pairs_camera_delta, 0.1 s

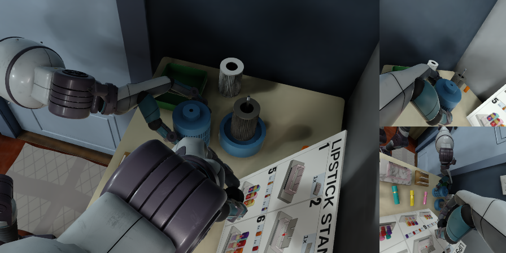R 57 100 575, 61 42 67, -34 -62 70, 20, tips 21 38 153, 34 78 154, 9 79 154. L 0 -4 869, 73 66 18, -52 70 -48, 73, tips 21 -12 153, 34 -105 155, 9 -105 155. Base. Camera 785, 0 -57 -82

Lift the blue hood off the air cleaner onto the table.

R: position x=-2 y=+3 z=-2 rotation rx=+0.4 ry=+1.0 rz=+0.5 grip=-15 thumb thumb_x=+1 thumb_y=+14 thumb_z=-4 index index_x=-1 index_y=-8 index_z=-2 middle middle_x=+0 middle_y=-6 middle_z=-2 | L: position x=+0 y=+9 z=+12 rotation rx=+0.0 ry=-0.1 rz=-0.1 grip=-15 thumb thumb_x=+1 thumb_y=-21 thumb_z=-2 index index_x=-2 index_y=+9 index_z=+0 middle middle_x=+0 middle_y=+12 middle_z=-2 | base forward=+0 left=+0 turn_left=+0.0
